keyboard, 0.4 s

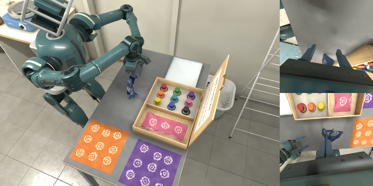R -72 841 771, 0 100 -1, -23 -1 -97, 2. L -86 1023 951, -16 88 -45, 95 1 -32, 68. Base. Camera 1091, -4 79 61, 100 5 0

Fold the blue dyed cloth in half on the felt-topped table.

R> a1 r35 w4 e2 x2 L> d3 r6 w2
